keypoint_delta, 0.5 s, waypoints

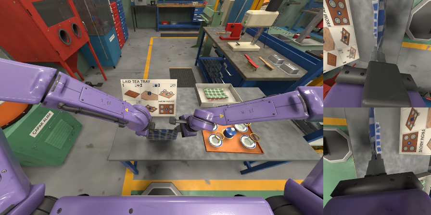R 85 511 277, -32 90 29, -11 -34 93, 3. L -69 510 277, 8 95 30, -16 31 -94, 3. Base. Head 0 50. Camera 1542, 0 77 64, 100 0 0

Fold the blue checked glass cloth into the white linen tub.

R493398543508505477508512470 L489401543518502477516508470 B500500500
